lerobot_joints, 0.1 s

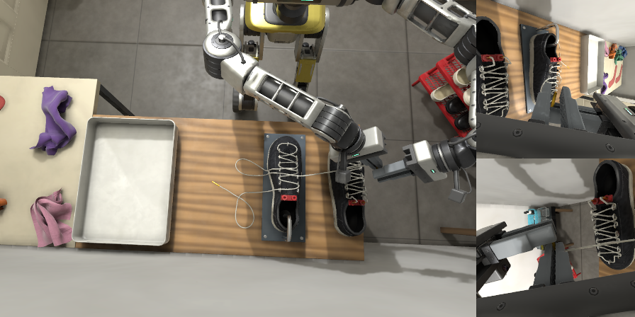R joints 107 -3 -91 54 -63 52 51, 549 190 1136, 24 71 -67, 17 -70 -69, 3. L joints 105 46 -87 65 -49 75 13, 580 198 1144, 24 -71 -67, -24 -71 67, 14. Torso joints 387. Base. Camera 687 -129 1866, -18 -2 -98, -5 100 -1
{"right_j1.pos": 107.0, "right_j2.pos": -2.8, "right_j3.pos": -90.7, "right_j4.pos": 54.3, "right_j5.pos": -62.5, "right_j6.pos": 51.8, "right_j7.pos": 50.6, "right_grip.pos": 3, "left_j1.pos": 104.7, "left_j2.pos": 45.7, "left_j3.pos": -86.7, "left_j4.pos": 65.2, "left_j5.pos": -49.4, "left_j6.pos": 75.1, "left_j7.pos": 12.7, "left_grip.pos": 13, "t1.pos": 386.9, "forward.pos": 0.0, "left.pos": 0.0, "turn_left.pos": 0.0}

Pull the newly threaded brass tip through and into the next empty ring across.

{"right_j1.pos": 107.0, "right_j2.pos": -2.8, "right_j3.pos": -90.7, "right_j4.pos": 54.3, "right_j5.pos": -62.5, "right_j6.pos": 51.8, "right_j7.pos": 50.6, "right_grip.pos": 0, "left_j1.pos": 104.7, "left_j2.pos": 45.7, "left_j3.pos": -86.8, "left_j4.pos": 65.2, "left_j5.pos": -49.4, "left_j6.pos": 75.1, "left_j7.pos": 12.7, "left_grip.pos": 17, "t1.pos": 386.9, "forward.pos": 0.0, "left.pos": 0.0, "turn_left.pos": 0.0}
